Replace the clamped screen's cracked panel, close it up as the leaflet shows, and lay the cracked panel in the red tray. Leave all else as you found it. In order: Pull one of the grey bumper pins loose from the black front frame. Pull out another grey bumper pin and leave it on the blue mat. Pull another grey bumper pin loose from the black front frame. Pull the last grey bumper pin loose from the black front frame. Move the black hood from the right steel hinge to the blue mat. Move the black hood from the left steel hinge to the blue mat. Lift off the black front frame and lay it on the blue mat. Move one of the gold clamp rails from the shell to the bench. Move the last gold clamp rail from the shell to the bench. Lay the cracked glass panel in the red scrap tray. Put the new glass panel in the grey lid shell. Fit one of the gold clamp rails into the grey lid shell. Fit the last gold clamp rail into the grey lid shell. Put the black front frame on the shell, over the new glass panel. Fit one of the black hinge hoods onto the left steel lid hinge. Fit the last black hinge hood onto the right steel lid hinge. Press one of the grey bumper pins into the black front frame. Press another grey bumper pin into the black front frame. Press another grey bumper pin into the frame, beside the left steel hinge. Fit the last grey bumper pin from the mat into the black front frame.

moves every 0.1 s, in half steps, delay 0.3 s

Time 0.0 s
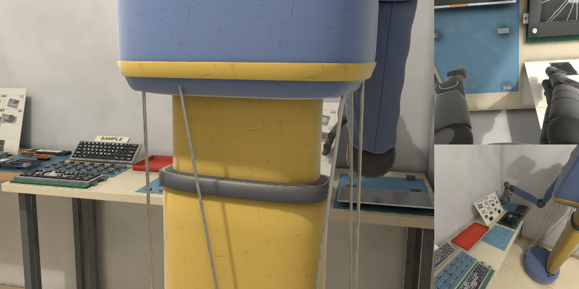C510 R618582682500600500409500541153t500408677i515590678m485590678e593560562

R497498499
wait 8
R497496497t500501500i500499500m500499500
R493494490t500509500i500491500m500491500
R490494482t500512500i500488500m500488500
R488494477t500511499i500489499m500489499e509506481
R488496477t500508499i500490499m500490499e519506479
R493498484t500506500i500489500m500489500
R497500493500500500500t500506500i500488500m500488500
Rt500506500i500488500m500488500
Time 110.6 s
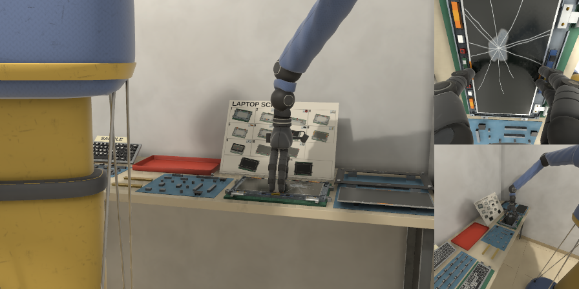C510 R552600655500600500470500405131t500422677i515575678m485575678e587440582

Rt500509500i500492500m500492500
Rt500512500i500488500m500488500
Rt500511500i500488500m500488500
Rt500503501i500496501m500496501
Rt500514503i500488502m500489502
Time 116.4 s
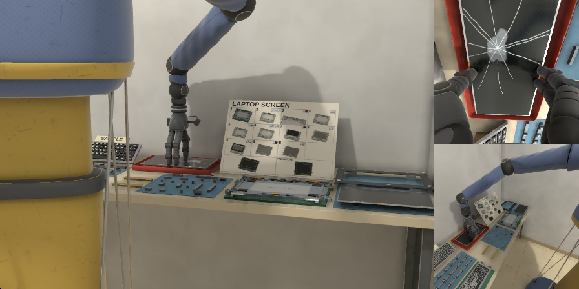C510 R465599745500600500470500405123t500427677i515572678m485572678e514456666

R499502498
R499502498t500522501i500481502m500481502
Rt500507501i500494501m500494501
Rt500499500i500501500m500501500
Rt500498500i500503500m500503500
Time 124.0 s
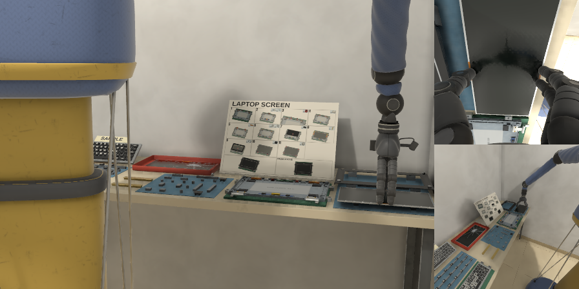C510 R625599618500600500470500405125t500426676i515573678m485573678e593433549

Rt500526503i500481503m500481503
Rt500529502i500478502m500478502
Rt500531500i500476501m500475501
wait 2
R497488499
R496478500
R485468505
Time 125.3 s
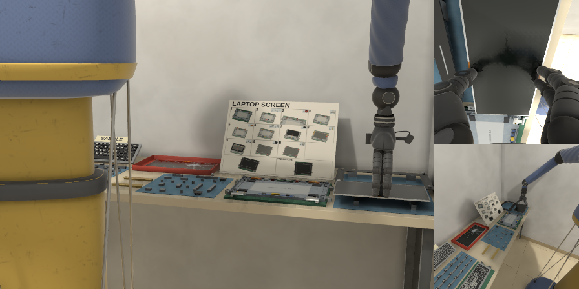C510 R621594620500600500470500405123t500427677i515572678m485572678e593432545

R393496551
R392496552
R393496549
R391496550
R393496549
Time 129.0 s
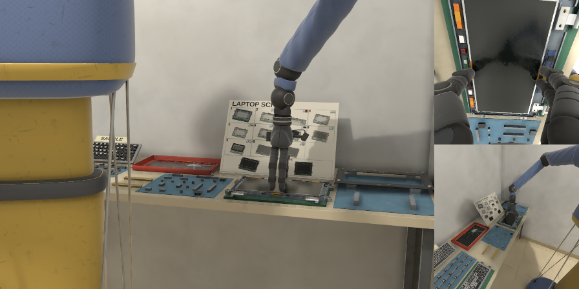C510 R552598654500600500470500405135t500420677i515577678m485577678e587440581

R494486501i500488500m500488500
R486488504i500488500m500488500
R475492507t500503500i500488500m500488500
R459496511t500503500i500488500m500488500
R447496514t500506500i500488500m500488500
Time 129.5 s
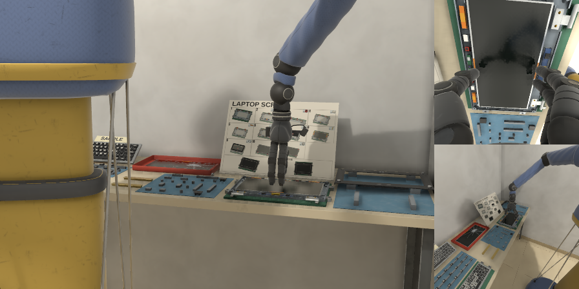C510 R552595655500600500470500405115t500432677i515569678m485569678e588439579

R434496518t500508500i500488499m500488499
R426496521t500509500i500488494m500488494
R419496524t500509500i500488488m500488488
R416498523t500509500i500487484m500487484e475508563
R413498525t500510496i500489489m500489489
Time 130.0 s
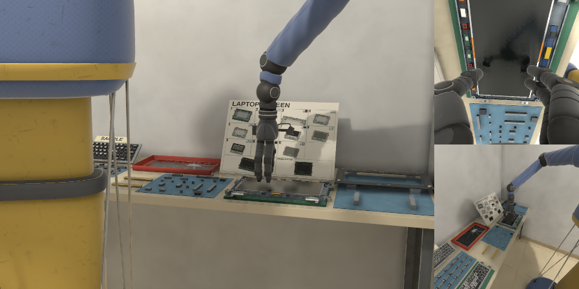C510 R539594659500600500470500405086t500441677i515548677m485548677e586440586

R414496527t500512489i500490494m500490494
R413498525t500512484i500491498m500491498
R413496525t500512486i500494499m500494499
R415496524t500509492i500495500m500495500
R415496526t500507497e459514566
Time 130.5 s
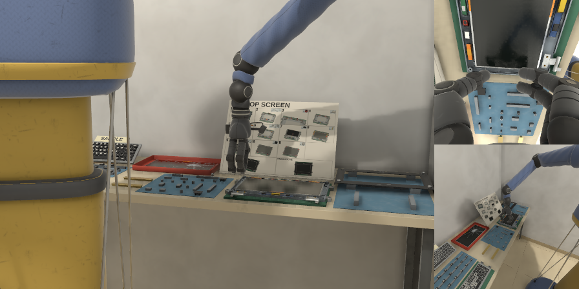C510 R518594666500600500470500405049t500458669i515529660m485529660e579443602

R415498526t500505500e455514568
R414498527t500505500e454512566
R413496525e452512565
R414496527t500504499i500498499m500498499
R413496525t500503500i500499500m500499500
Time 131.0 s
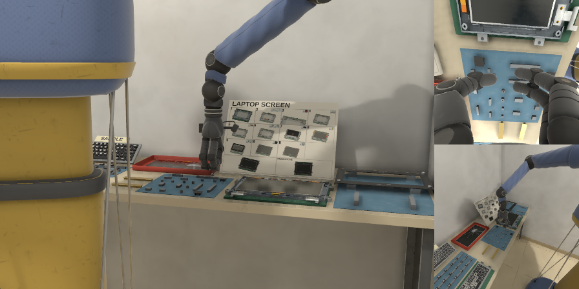C510 R496594673500600500470500405030t500471658i515523660m485523660e569447620

R415496524i500498499m500498499
R415496524i500501500m500501500
R415498524
R415498524e438510558
R413498525
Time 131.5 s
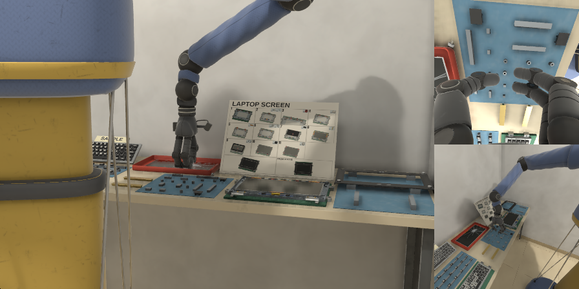C510 R476594680500600500470500405024t500476658i515522660m485522660e555450636

R414496527
R415498526
R421506524
R423514523
R433518521e441518535
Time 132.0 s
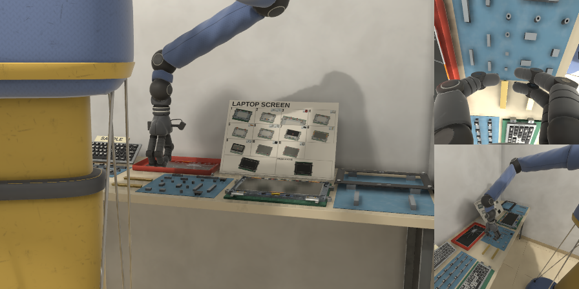C510 R451594688500600500470500405024t500476658i515523660m485523660e539454651

R444520516
R456520510
R468518507
R482514504
R491514500
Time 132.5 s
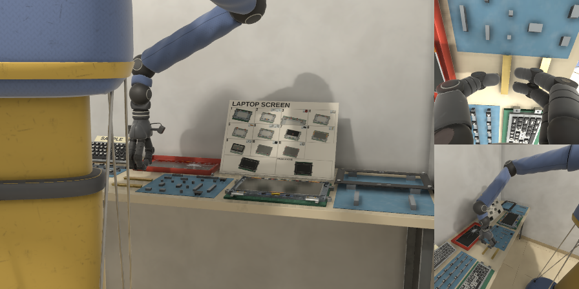C510 R434599694500600500470500405024t500476658i515523660m485523660e522459661

hold
hold
hold
hold
R499506498500502500500
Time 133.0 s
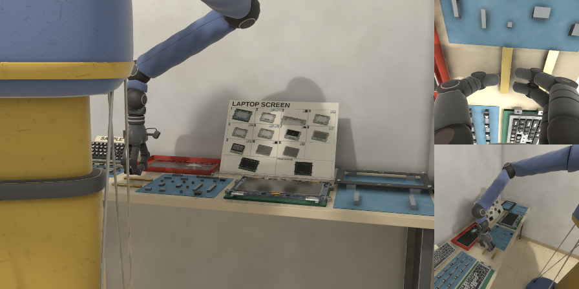C510 R431603695500600500470500405024t500476658i515523660m485523660e518462663

R500514500
R498518501500502500500
R498516501
R497512499
R498508496
hold
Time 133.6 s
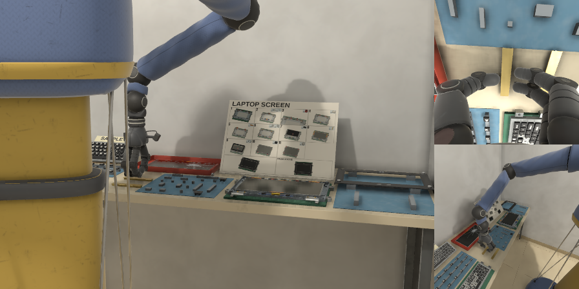C510 R431606695500600500469500405024t500476658i515523660m485523660e517464663

R498500496
Rt500504500i500496500m500496500
Rt500505500
Ri500495500m500496500
Rt500503500i500495500m500495500
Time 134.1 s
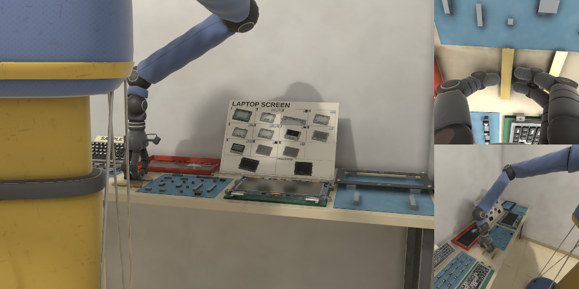C510 R431608695500600500469500405024t500476658i515523660m485523660e517465662

Rt500503500i500495500
Rt500498500i500495500m500496500
Rt500499500i500499500m500500499
Rt500502498i500499499m500499499
R499496498
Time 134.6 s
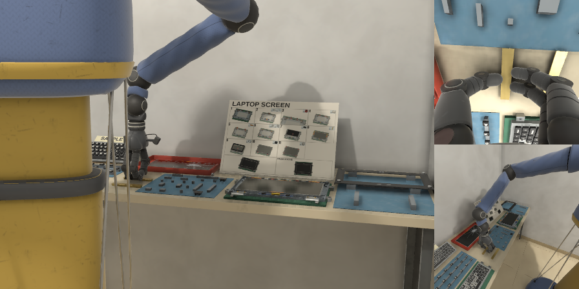C510 R431608695500600500469500405014t500481659i515517660m485517660e517465662

R499488498t500504499i500499499m500498500
R501480497500502500500t500502500i500498499
R508476494500506500500
R522476490500514500500t500502499i500498499m500498499
R539468485500524500500
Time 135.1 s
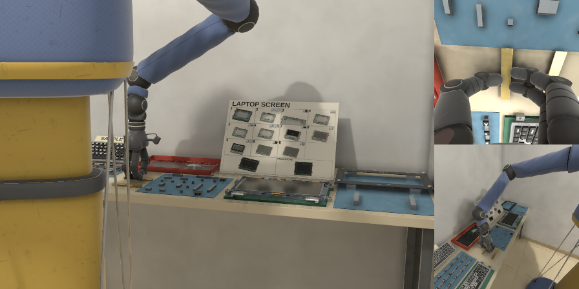C510 R431608695500600500469500405012t500482658i515516660m485516659e517465662

R557462480500532500500e557478471
R574460474500536500500
R581464471500538500500
R575478472499538498500
R564488476499540498500
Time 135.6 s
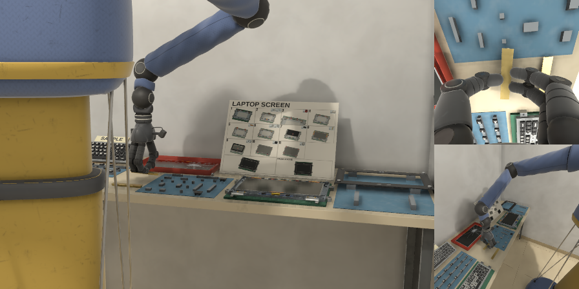C510 R439600692500600500454500411010t500482658i515515659m485515659e526461658

R566496476498540501500
R574496474500540500500e560494448
R579496472500540500500e559490446
R579496472500540500500e557490445
R580498469500540500500
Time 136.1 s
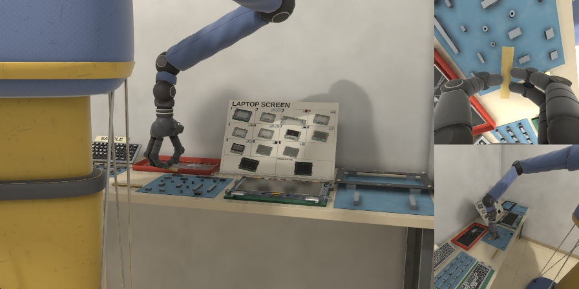C510 R458596686500600500426500433010t500483658i515515659m485515659e544458645

R579498470500538500500
R579498472500538500500
R579496472500540500500
R579498470500540500500
R580498469499540498500e542484442
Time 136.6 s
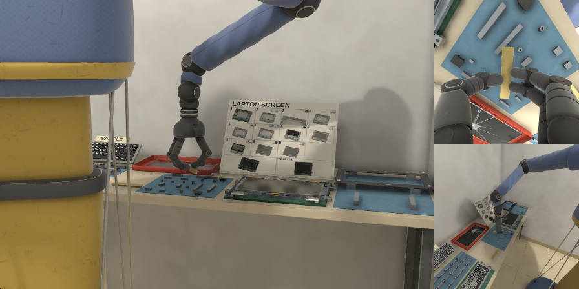C510 R479596679500600500407500463010t500483658i515515659m485515659e559456630

R579496472500540500500e539480444
R576496474500538500500
R573498472500538500500
R566498476500536500500
R557504480500530500500
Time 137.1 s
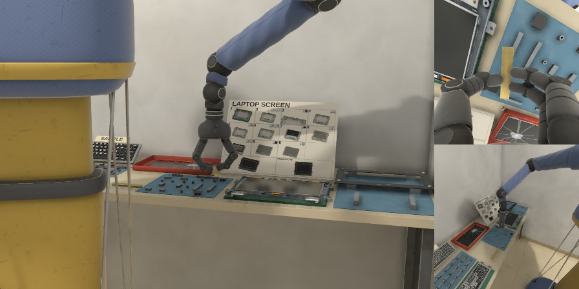C510 R501595672500600500400500499010t500483658i515515659m485515659e571452614

R545512483500522500500
R526518489500512500500
R509516496
R499508498501502497500
hold
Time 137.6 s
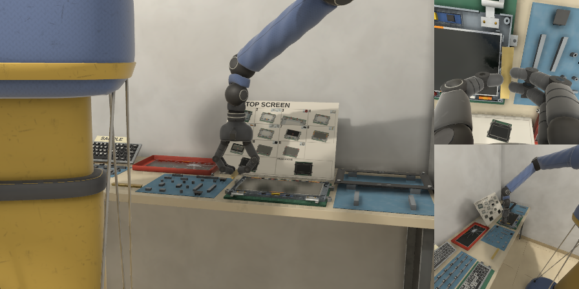C510 R517597666500600500404500528010t500483658i515515659m485515659e579450602

R498498496500500500500
hold
Rt500502499i500499500
hold
R498504501
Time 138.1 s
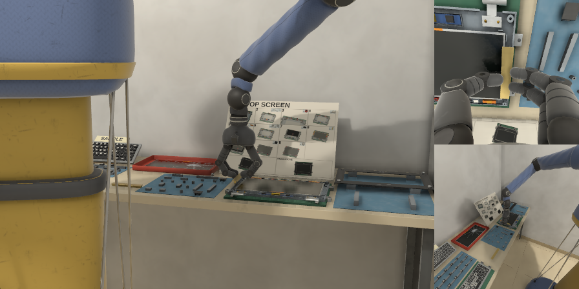C510 R519600666501600500405501530010t500483658i515515659m485515659e579450601

R497512503
R498516501
R497514499
R499510498
R498506496
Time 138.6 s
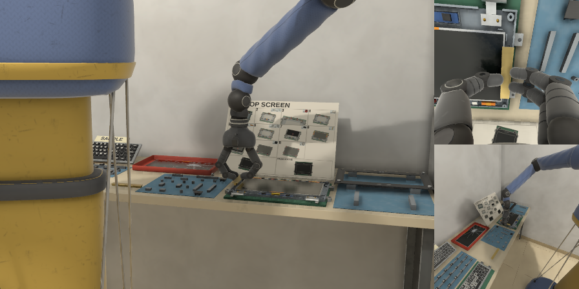C510 R519602666500600500405500530010t500483658i515515660m485515659e578451602

R498502496
R497502497
hold
hold
hold
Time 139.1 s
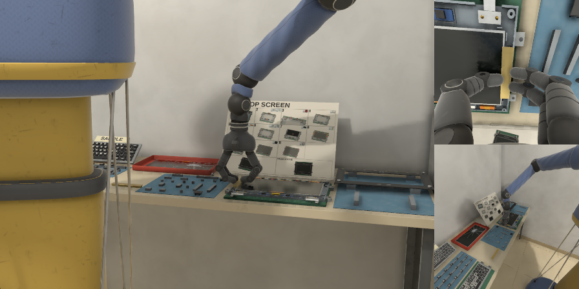C510 R519605666500600500405500530010t500483658i515515660m485515659e577453603

R499498498t500501499
Rt500500501i500499500m500499500
Rt500498500i500502500m500502500
Rt500497500i500503500m500503500
Rt500495500i500505500m500505500
hold
Rt500496501i500503500m500503500
Rt500496501
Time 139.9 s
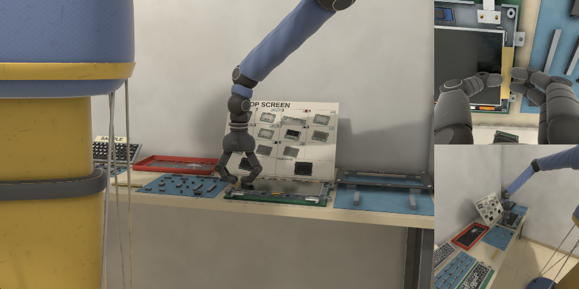C510 R519605666500600500405500530013t500481657i515517659m485517659e577453603

hold
hold
R499496498
R499490498
R503488497
R509488492t500501500i500501500
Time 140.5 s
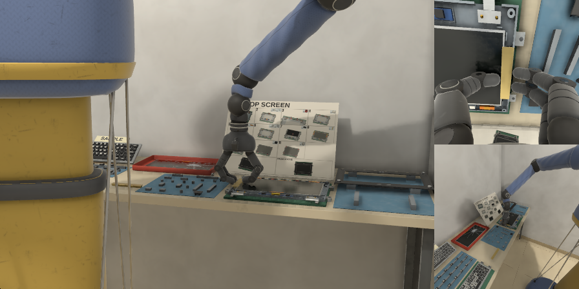C510 R519605666500600500405500530022t500476657i515520660m485520659e577453603

R517492488m500501500
R521496489
R516500491
R507504495
R499506498t500500501
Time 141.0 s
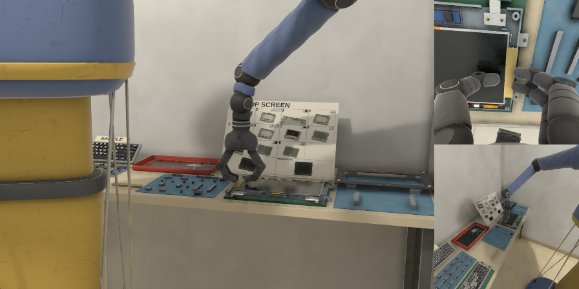C510 R521603665500600500405500530022t500476658i515521660m485521660e579452601

R497506499
R499504498i500501501m500501501
hold
hold
R499496498i500503502m500503502e498498505
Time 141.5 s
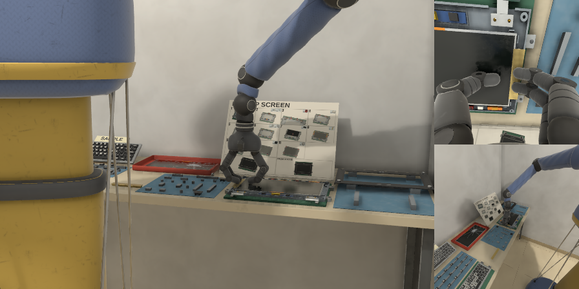C510 R523605664500600500405500530022t500476658i515521659m485521659e579452600

R495488498500498500500t500499500e498494505
R478480501500490500500i500503502m500503502
R461470502499480498500i500501500m500501500
R436462504501472497500i500499500m500499500
R421460504500466500500i500499499m500499499
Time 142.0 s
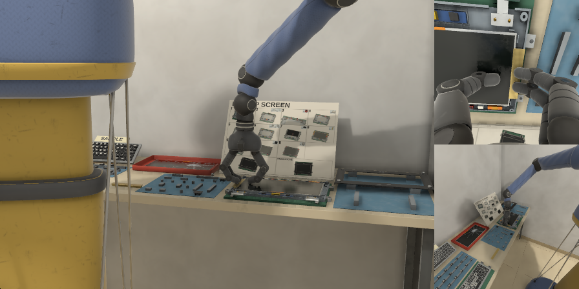C510 R523604664500600500404500529024t500476659i515523660m485523660e579451600

R417470506500464500500
R424480505500462500500e474506546
R422490506500462500500e468506556
R415496506500462500500e462516558
R409498507500462500500e456520563
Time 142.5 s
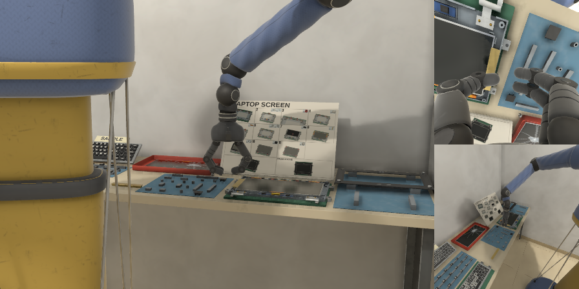C510 R507596666500600500400500504025t500476659i515523660m485523660e576451606

R407498506500460500500
R407496506500460500500
R408496503500460500500
R408498505500462500500
R409498507500462500500e440514563
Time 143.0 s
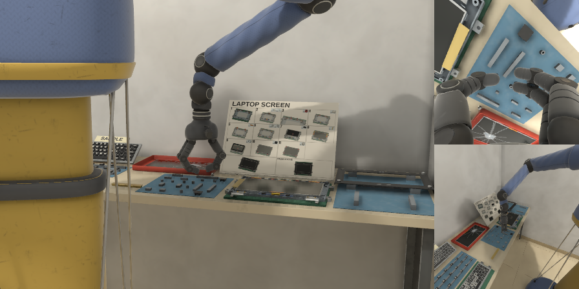C510 R485595668500600500405500469025t500476659i515522660m485522660e566454622

R409498507500460500500
R407496506500460500500
R408496505500462500500
R408496505500462500500e432510558
R411498506500460500500
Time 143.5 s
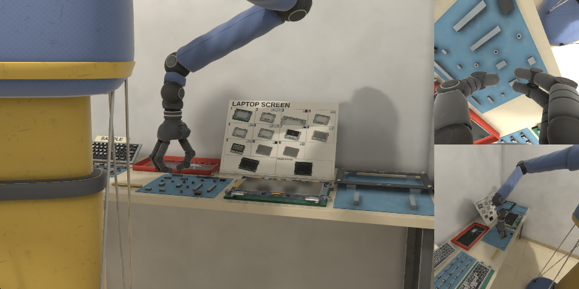C510 R462595670500600500422500438025t500476659i515522660m485522660e551458638

R413498505500460500500
R417506504500462500500
R423516503500466500500
R438522503500472500500
R453522503502478499500e457516521
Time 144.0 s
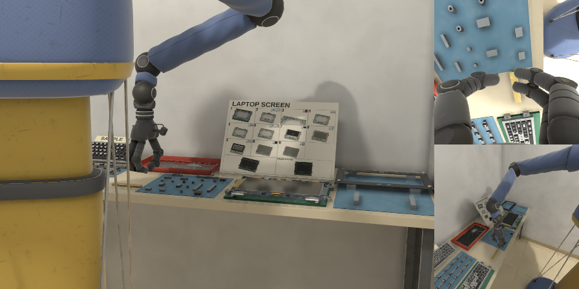C510 R439596672500600500449500414025t500476659i515522660m485522660e533462654

R472522501e473512512
R488518498501496502500e490510502
R498510496
hold
hold
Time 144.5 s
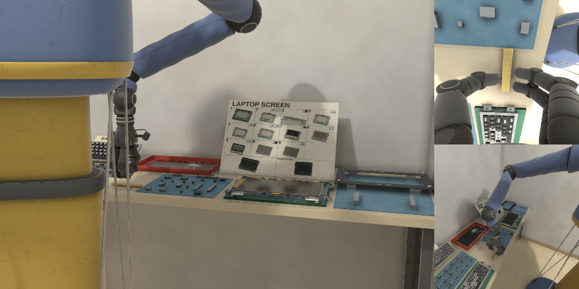C510 R425601674501600500469500405025t500476659i515522660m485522660e518466661

hold
R497506499
R497512499502502499500
R497518499
R497516499
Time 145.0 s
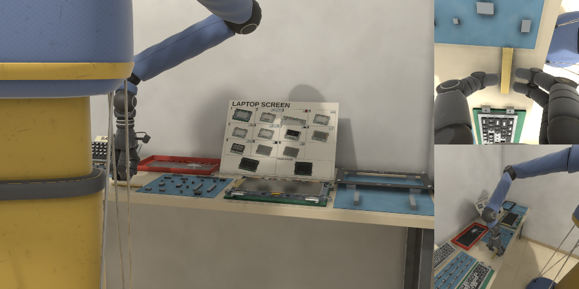C510 R424603673500600500470500405025t500476659i515522660m485522660e519467661

R498514496
R498508496
R499502498
hold
Rt500504500i500496500m500496500
